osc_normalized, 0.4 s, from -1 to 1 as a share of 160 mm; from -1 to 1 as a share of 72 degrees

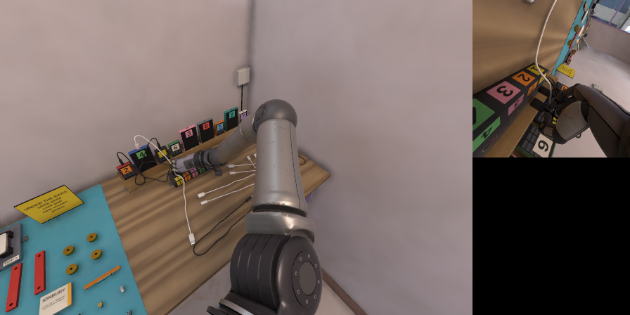R 523 -428 922, 81 -36 -46, 40 91 0, 2, tips 15 29 90, 15 50 91, 6 36 62, -8 34 55. Base. Head -63 46. Camera 87 -75 1491, 31 -61 -72, -89 -45 0

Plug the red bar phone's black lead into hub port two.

[-0.002, 0.000, -0.019, 0.000, 0.000, 0.000, 0.99, -0.002, -0.007, 0.007, -0.004, 0.009, 0.013, -0.006, 0.000, 0.012, 0.000, -0.006, 0.013, 0.000, 0.000, 0.000, 0.000, 0.000]
